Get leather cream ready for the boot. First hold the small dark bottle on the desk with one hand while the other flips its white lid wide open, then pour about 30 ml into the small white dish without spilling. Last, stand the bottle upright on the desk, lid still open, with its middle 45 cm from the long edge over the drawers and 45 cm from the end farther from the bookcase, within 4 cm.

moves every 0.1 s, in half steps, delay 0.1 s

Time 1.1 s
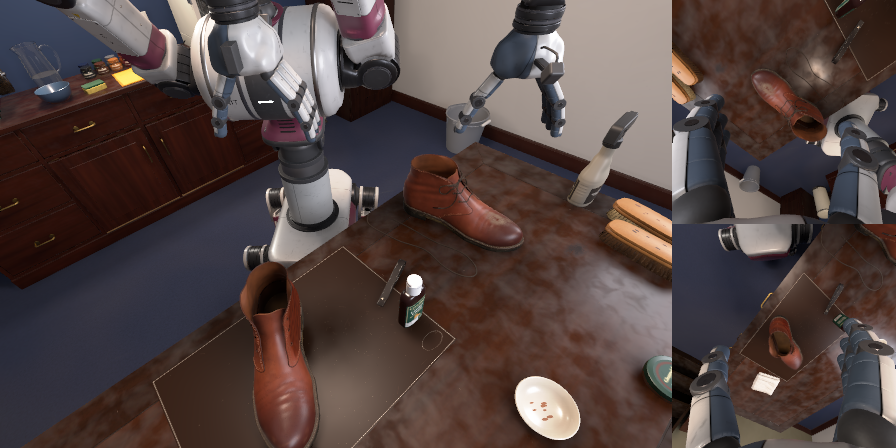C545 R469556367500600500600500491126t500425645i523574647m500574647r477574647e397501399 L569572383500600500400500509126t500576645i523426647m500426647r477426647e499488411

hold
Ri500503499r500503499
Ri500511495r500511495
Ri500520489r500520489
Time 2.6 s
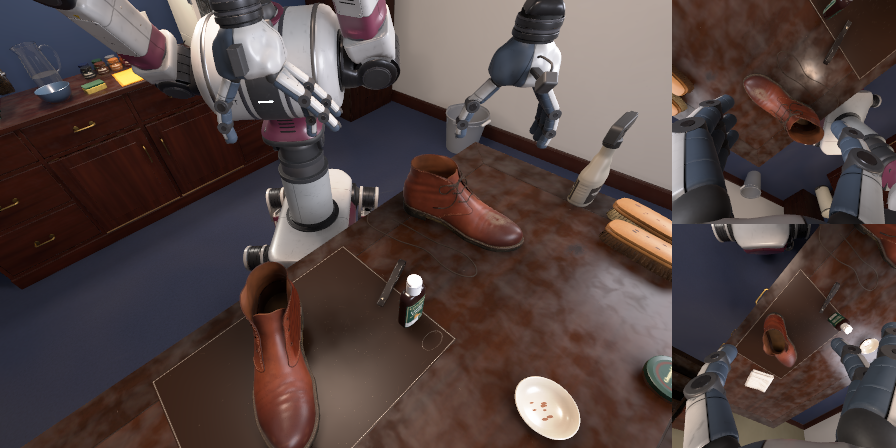C545 R472557366503600496600496497109t500435645i523602629m500562647r477602629e396502399 L566576381492600499402492517109t500565645i523438647m500438647r477438647e501489408

R543538474477468482500t500506500m500489500 L447564454482538543500t500494500i500511500m500511500r500511500e546536435
R546538473476466479500t500507500m500488499 L448562453475536544500t500494500i500511500m500511500r500511500e550540436
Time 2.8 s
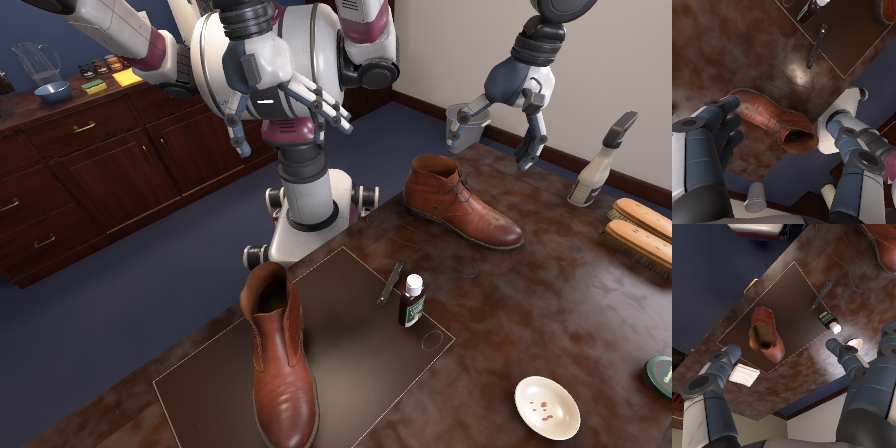C545 R477562363511599487599490511095t500441645i523602629m500553646r477602629e396504396 L559584375474597497408477533096t500560646i523446647m500446647r477446647e507494398

R544538473476464479500t500507500m500487494 L451558452469534543500t500493499i500511500m500511500r500511500e554540442
R545540475475464481500t500508500m500488490 L457554452462530540500t500492499i500504500m500504500r500504500e575526464
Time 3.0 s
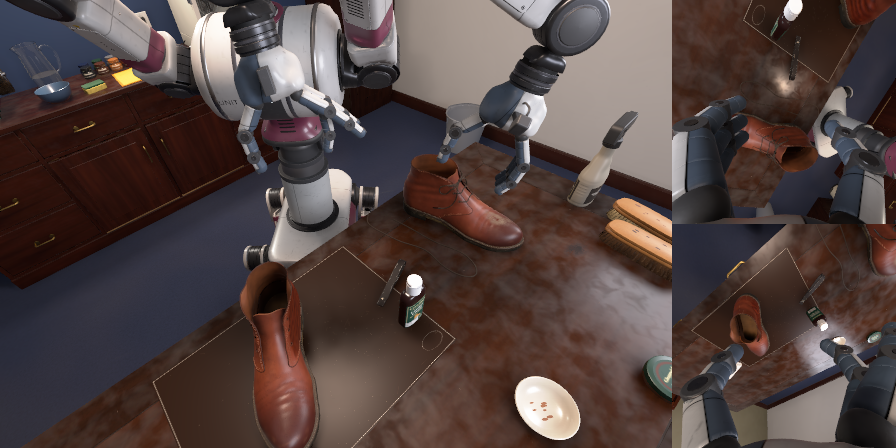C545 R482566360520596481596485525084t500444645i523602629m500546646r477602629e394507394 L553590370459591493418466547086t500557646i523453647m500453647r477453647e512498392

R545540475475466481500t500509500m500487486 L463550452456526538500t500491500i500504500m500504500r500504500e596516483
R545538475475466481500t500509497m500496493 L471546455451522534500t500490500i500503500m500503500r500503500
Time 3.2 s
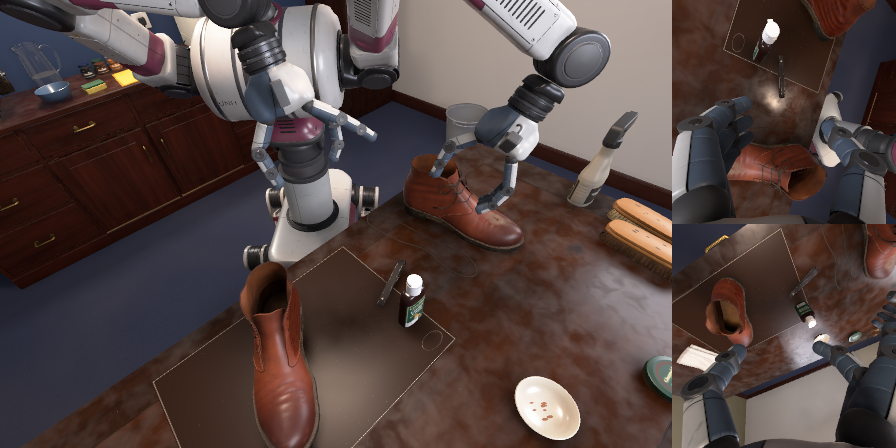C545 R487571357529592476590482539071t500448645i523602629m500537639r477602629e394510392 L548595365445582486429463560078t500552645i523456647m500456647r477456647e522500389

R544540473475466481500t500509494m500497494 L479544457449518529500t500497500
R545540471475466481500t500510491m500498497 L488540456444514525500t500484499i500511499m500511499r500511499
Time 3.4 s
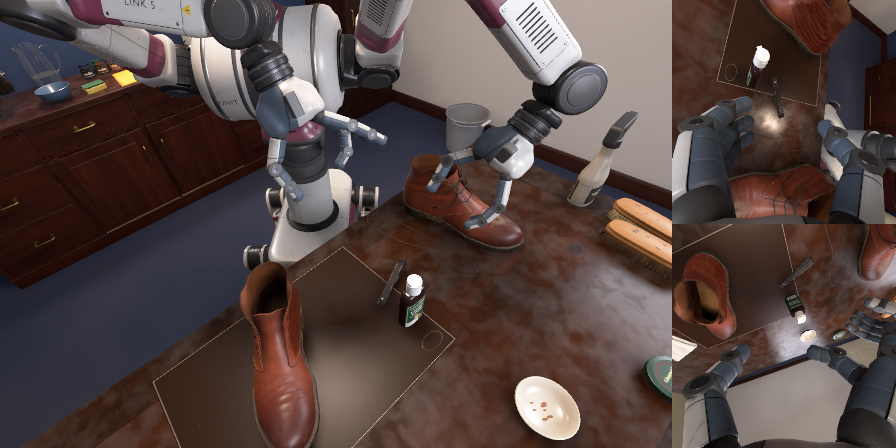C545 R492574354539588472583480551061t500454644i523602629m500533633r477602629e393513389 L545600360434572477439466572071t500547645i523458647m500458647r477458647e533502389

R546540473476466479500t500510488 L500538459440508519500t500497500i500501500m500501500r500501500e612536505
R544540473476466479500t500512492m500496499 L505542463444502514500i500499500m500499500r500499500
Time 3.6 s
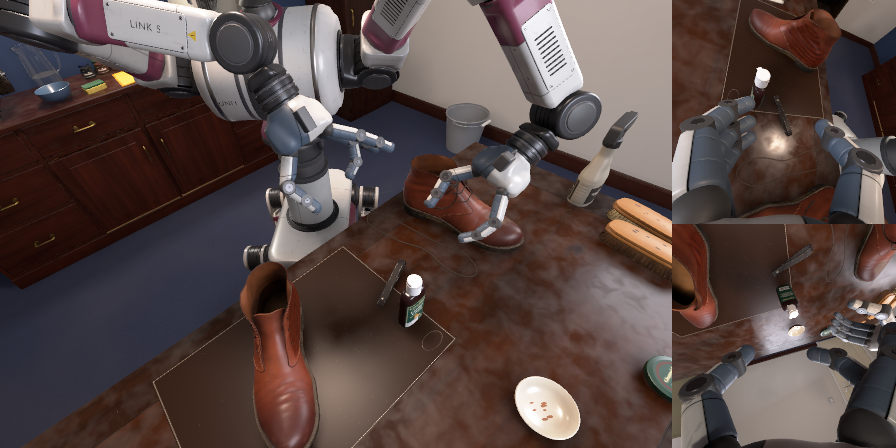C545 R497579351548582470575480563053t500460639i523602629m500531631r477602629e393517386 L544604355427560467445477580061t500542645i523463647m500463647r477463647e545506390

R543542470477466482500t500512498i500497503m500483494r500497503e499558467 L501550466453500509500t500502500i500496500m500496500r500496500
R543542470477468482500t500499500i500501500m500501500r500501500e501566466 L493562471468498504500
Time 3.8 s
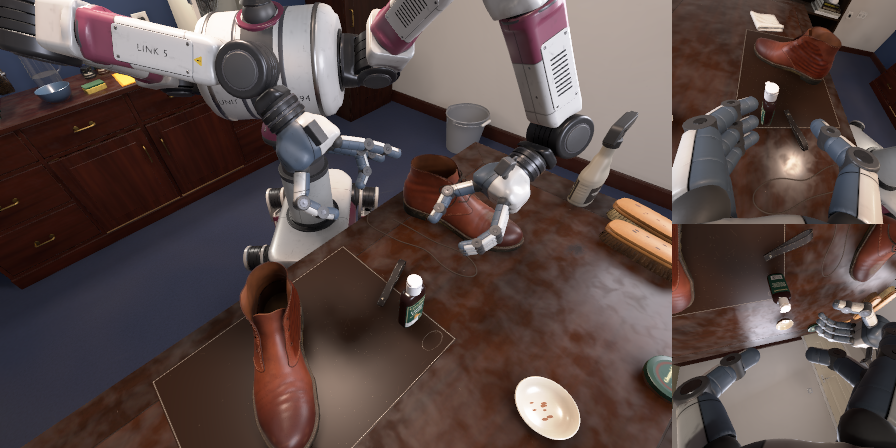C545 R502583348557576470565481574043t500467633i523602629m500529630r477602629e393523383 L544608351424549457446490584064t500542645i523461647m500461647r477461647e555512389

R542540472477470482500t500498496m500505501 L483572473482498501500
R533530479480474485500t500498496 L479564483491498501500i500499500m500499500r500499500
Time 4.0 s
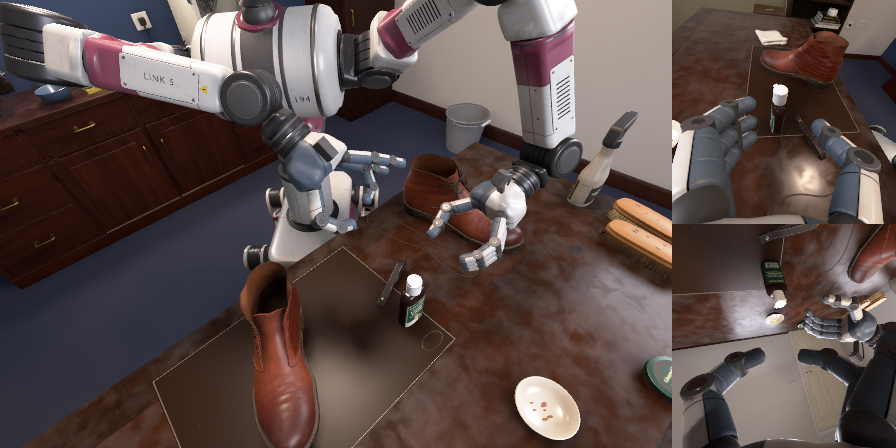C545 R507587344565570471554483582037t500469633i523602629m500524629r477602629e394530379 L543615348423543452446498584065t500542645i523460647m500460647r477460647e560518387

R523522486487482490500 L482550491e529540493
R513512490492490492500 L490530494
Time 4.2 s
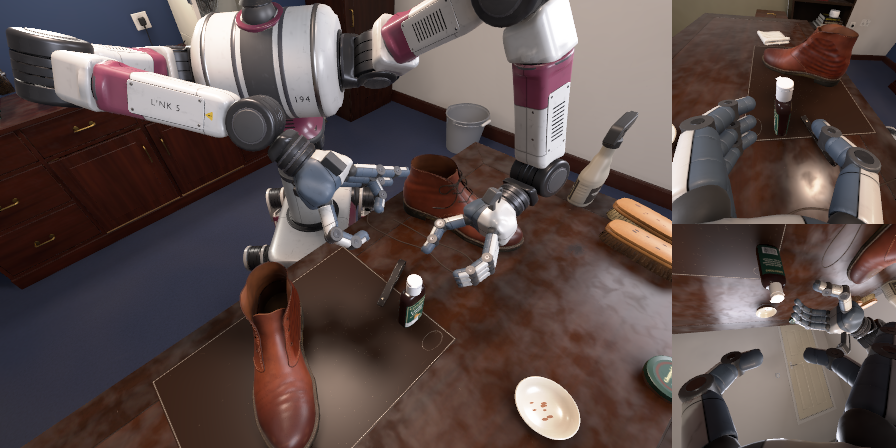C545 R510590343571565473546487588044t500468629i523601630m500529630r477601630e394535378 L541622346424542451446500584065t500542645i523460647m500460647r477460647e563523386

R506506496497496497500
L500502500
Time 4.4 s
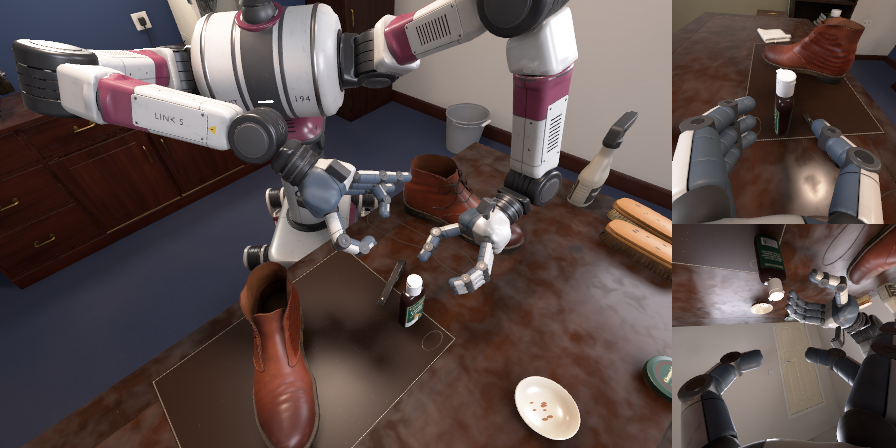C545 R512591342573563473543488589044t500468629i523601630m500530630r477601630e394536377 L540624346424542451446500584065t500542645i523459647m500459647r477459647e564524386

R500500500i500502498 L500500500
hold
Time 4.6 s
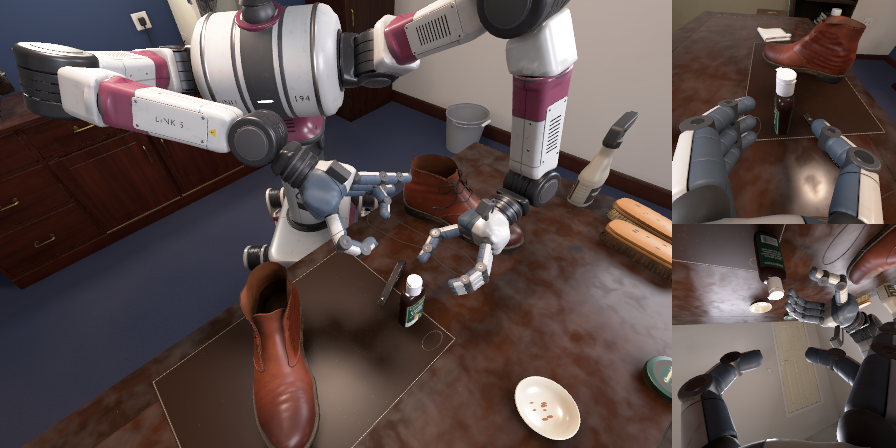C545 R512591342573563473543488590044t500468629i523601631m500530630r477601630e394536377 L540624346424542451446500584065t500542645i523459647m500459647r477459647e564524386

Lt500499500i500501500m500501500r500501500
L494506498t500491500i500509500m500509500r500509500
L487516490t500495499i500502500m500502500r500502500
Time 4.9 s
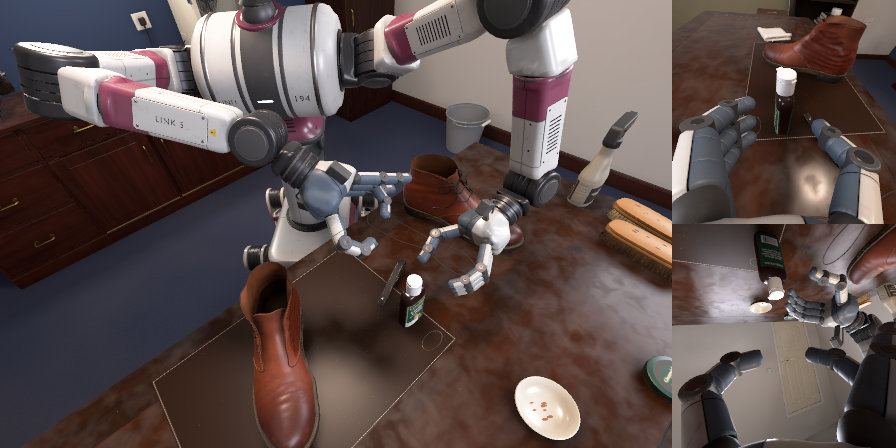C545 R512591342573563473543488589044t500468629i523601631m500530630r477601630e394536377 L540624345424542451446500584064t500542645i523460647m500460647r477460647e564524386

L475530483t500482497i500509499m500509499r500509499
L465542475t500495500i500505500m500505500r500505500
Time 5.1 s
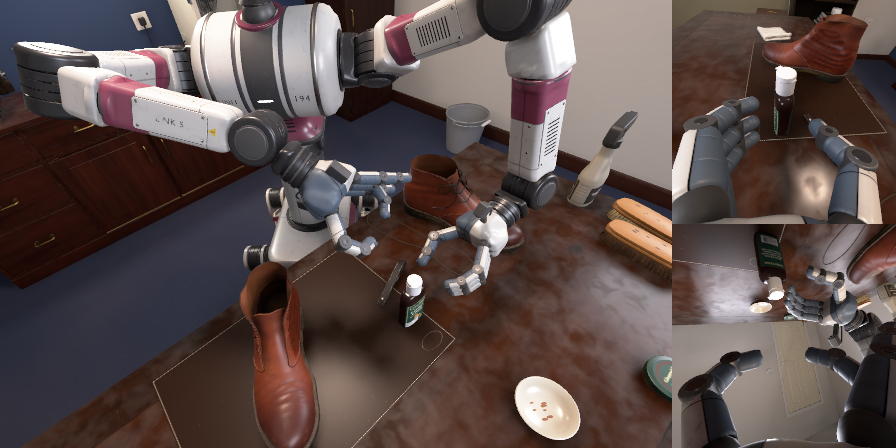C545 R512591342573563473543488589044t500468629i523601631m500530630r477601630e394536377 L538627344424542451446500584055t500537645i523464647m500464647r477464647e564527384

L459542472t500497500i500505500m500505500r500505500
L461534473t500493499i500504500m500504500r500504500
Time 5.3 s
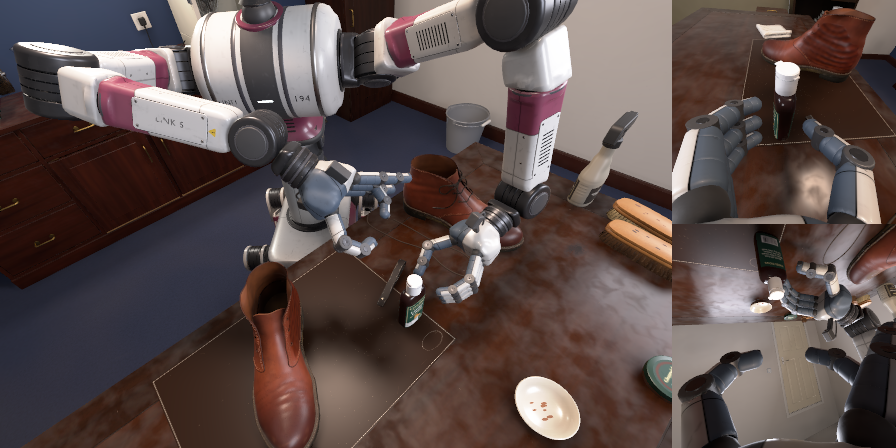C545 R512591342573563473543488589044t500468629i523601631m500530630r477601630e394536377 L534631341424542451446500584045t500531644i523468646m500468646r477468646e564531382

L465520479t500482495i500509498m500509498r500509498e482518480
L476512486t500496500i500505500m500505500r500505500
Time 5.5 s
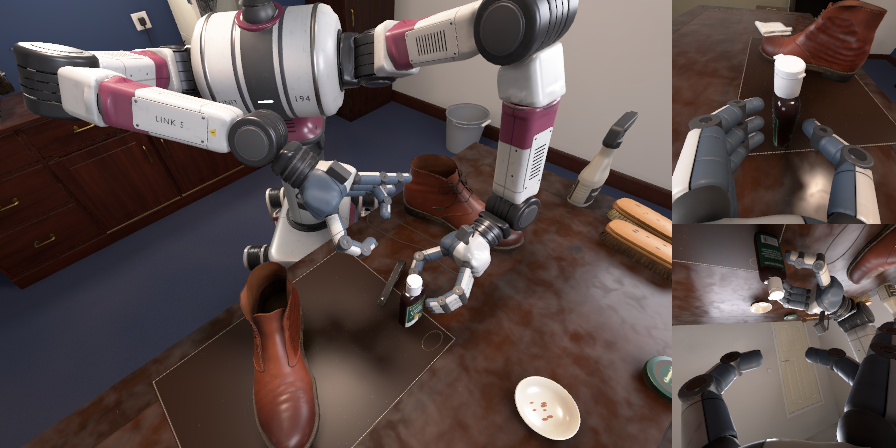C545 R512591342573563473543488589044t500468629i523601631m500530630r477601630e394536377 L531634339424542451446500584043t500530644i523469646m500469646r477469646e563532381

L485506489t500498502i500504501m500504501r500504501
L495502496t500505503i500503501m500503501r500503501
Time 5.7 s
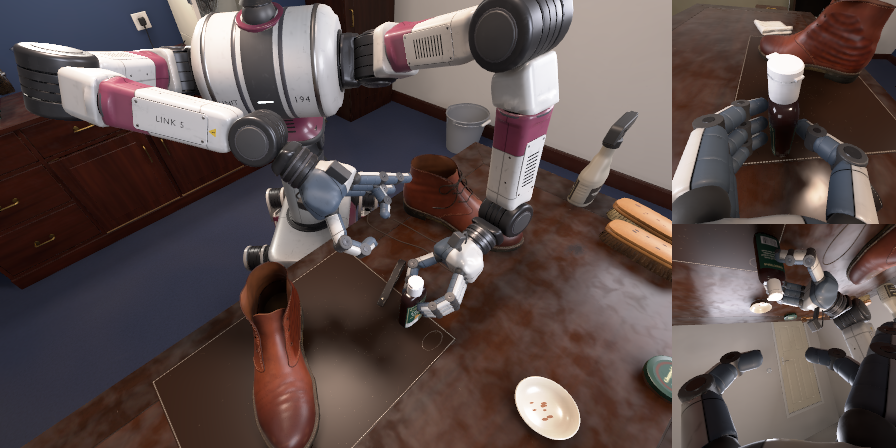C545 R512591342573563473543488589044t500468629i523601631m500530630r477601630e394536377 L528635338424542451446500584029t500521642i523474646m500475646r477475646e561533379

R505508498497496497500 Li500504500m500504500r500504500
R515522491495488496500 Li500505500m500505500r500505500
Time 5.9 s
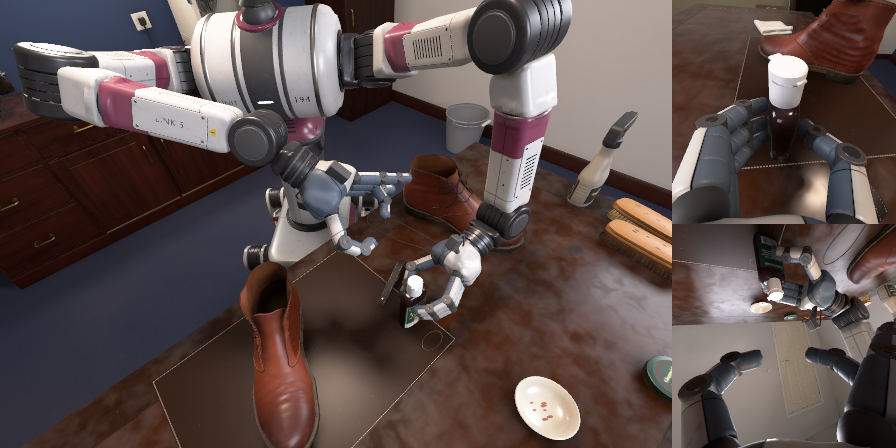C545 R512591342573562473543488590044t500468629i523601631m500530630r477601630e394537377 L527636337424542451446500584031t500524645i523476647m500476647r477476647e561534379

R526542485492484494500 Li500505500m500505500r500505500
R534556481490482492500 Lt500501500i500505500m500505500r500505500
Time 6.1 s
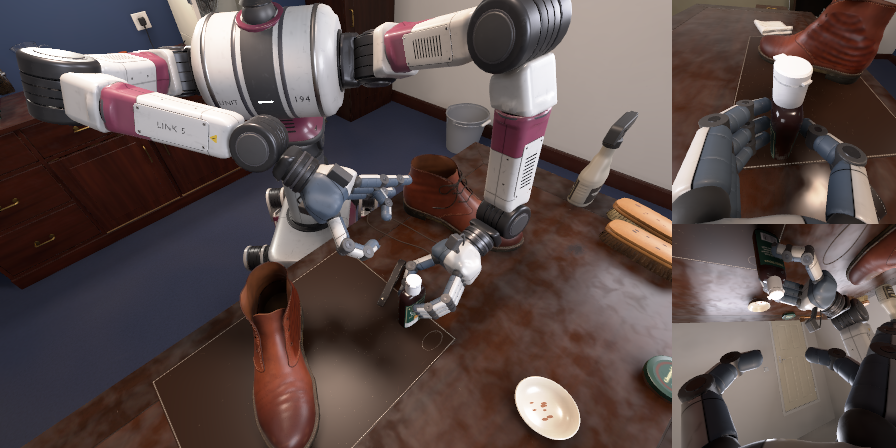C545 R514594340576561476538489592044t500468629i523601631m500530630r477601630e396542375 L527636337424542451446500584029t500525645i523479647m500479647r477479647e561534379

R535564484492484492500 Li500505500m500505500r500505500
R531566487495490496500e525576491 Li500505500m500501500r500505500
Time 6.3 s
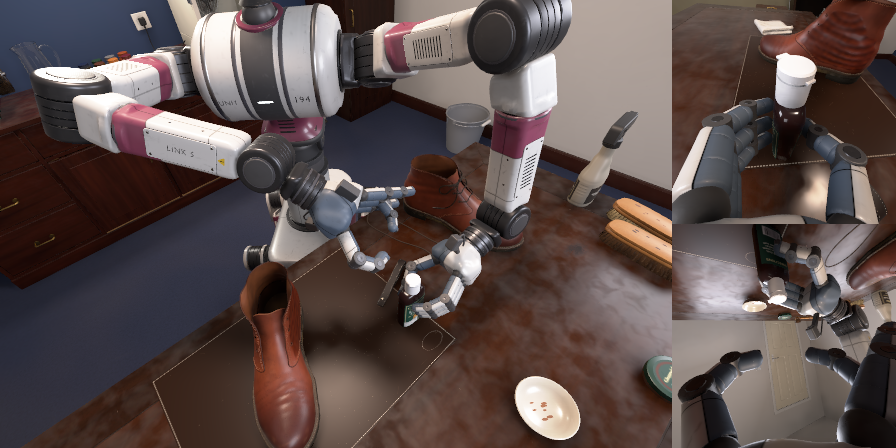C545 R518601339579558479531491595044t500468629i523601631m500530630r477601630e398551373 L527636337424542451446500584028t500526645i523481647m500481647r477481647e561534379

R523556492496496498500e523554497 L500502500t500491498i500503499m500504499r500503499
R515542495496498498500e516534498 L500506500t500476491i500509496m500511496r500510496
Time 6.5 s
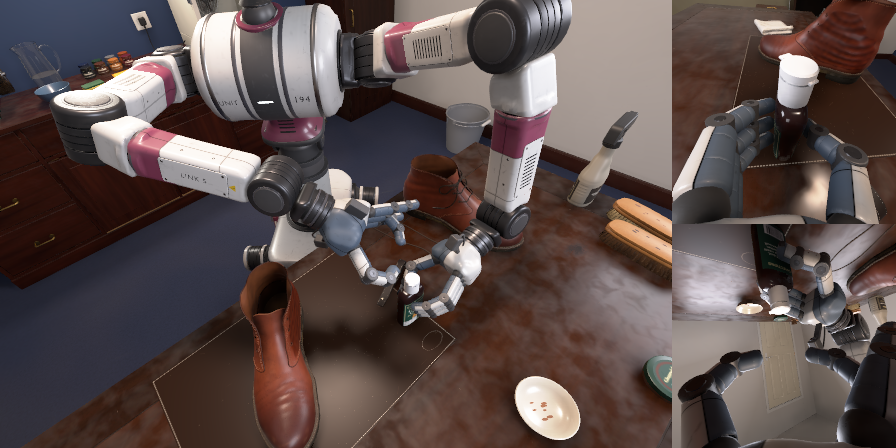C545 R521607338580557481528492596044t500468629i523601631m500530630r477601631e401558373 L527636337424542451446500584028t500527645i523483647m500482647r477483647e561534379

R510524498 Lt500464482i500516493m500518493r500517493
Lt500463480i500520491m500520491r500519491
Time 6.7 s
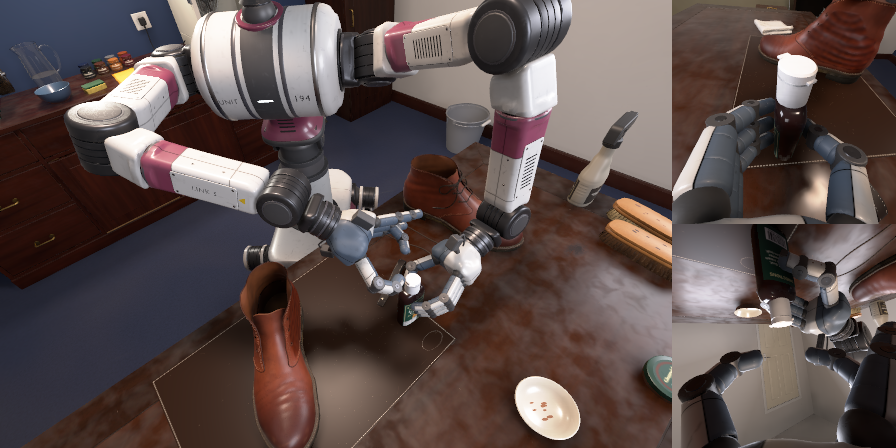C545 R522611337581556481527493596044t500468629i523601631m500530630r477601631e402560373 L527636337424542451446500584024t500524645i523483647m500482647r477483647e561534379

R501502498 L500504500i500521491m500521491r500520491
hold
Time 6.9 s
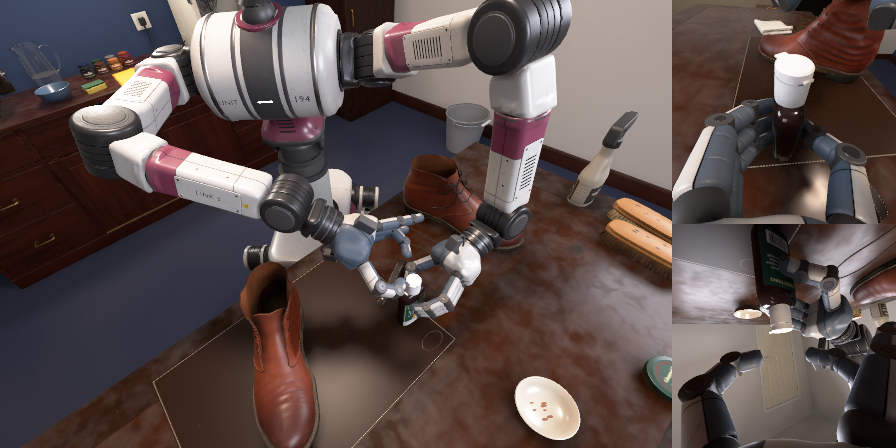C545 R523612337581556481528493596044t500468629i523601631m500530630r477601631e402560373 L527636337424542451446500584023t500523644i523483646m500482646r477483646e561534379

hold
hold
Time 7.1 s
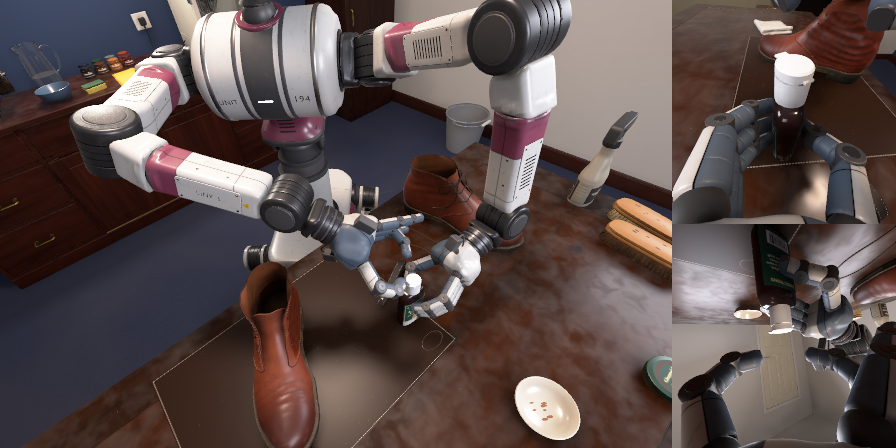C545 R522612337581556481528493596044t500468629i523601631m500530630r477601631e402560373 L527636337424542451446500584023t500523644i523483646m500482646r477483646e561534379

R510510498500502500500
R519520497
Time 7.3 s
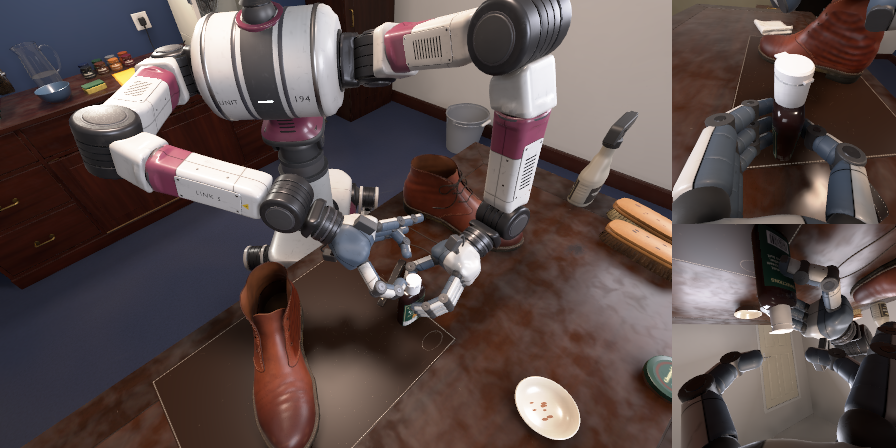C545 R523612337581556480528493596044t500468629i523601631m500530630r477601631e403560373 L527636337424542451446500584023t500523644i523483646m500482646r477483646e561534379

R522532498500502500500
R519538497
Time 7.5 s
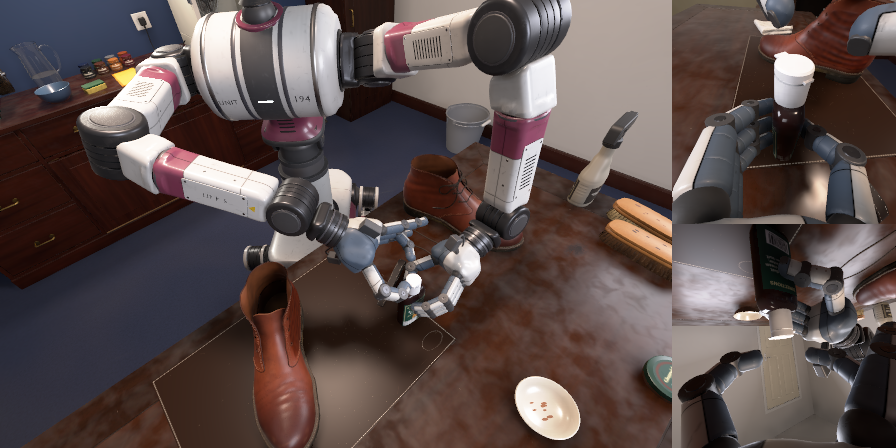C545 R525615337581556480528493596044t500468629i523601631m500530630r477601631e404561373 L527636337424542451446500584023t500523644i523483646m500482646r477483646e561534379

R510534496500502500500
R505524498
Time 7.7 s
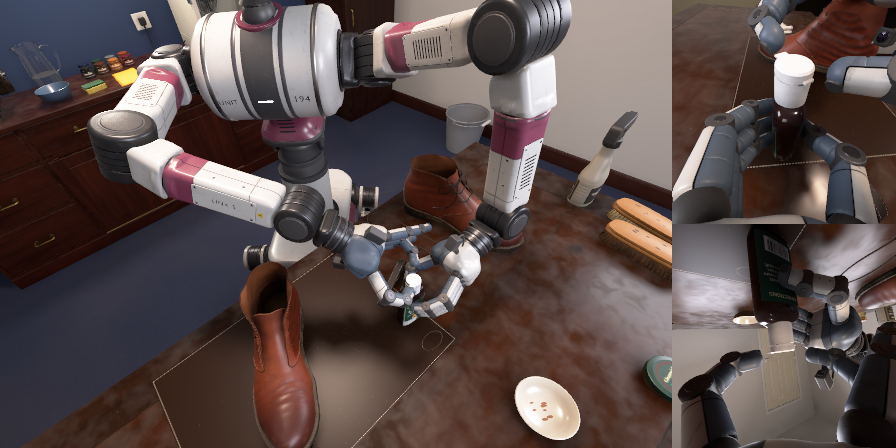C545 R527619337580556479529493595044t500468629i523601631m500530630r477601631e408564373 L527636337424542451446500584023t500523644i523483646m500482646r477483646e561534379

R501512498
hold
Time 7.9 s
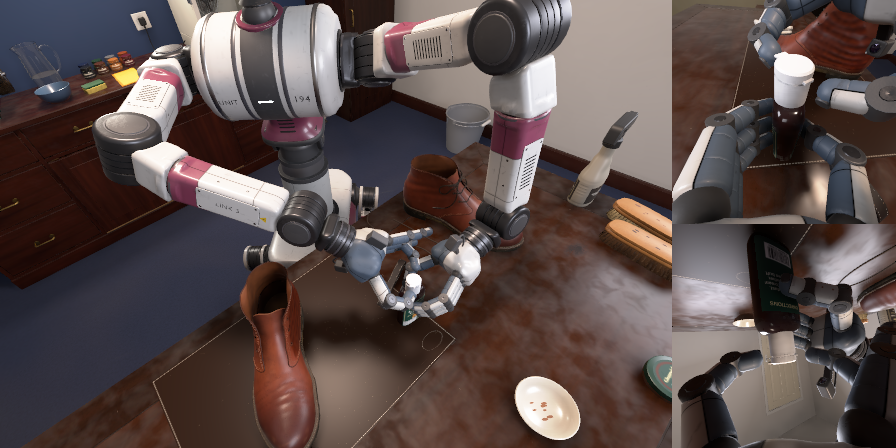C545 R527621336580556479529493595044t500468629i523601631m500530630r477601631e408564373 L527636337424542451446500584023t500523644i523483646m500482646r477483646e561534379

hold
R502502501t500510500i500502498m500492500
Rt500514500m500488500
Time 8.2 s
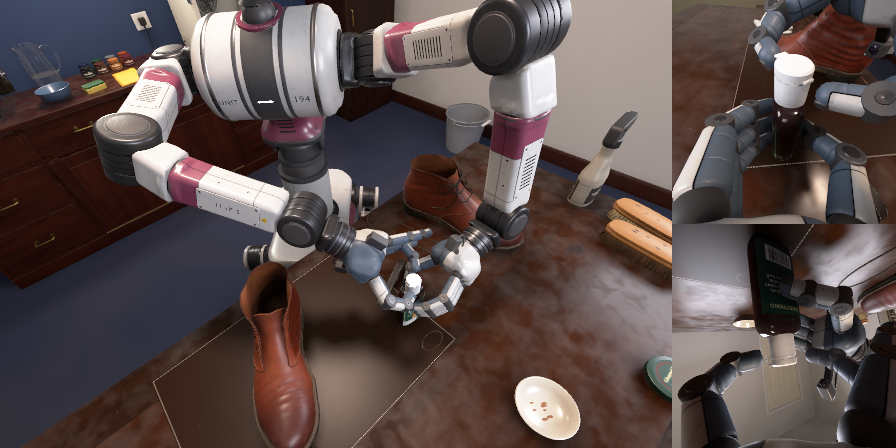C545 R527621336580556479529493595044t500468629i523601631m500530630r477601631e408564373 L527636337424542451446500584023t500523644i523483646m500482646r477483646e561534379

Rm500488500
Rt500509500m500490501
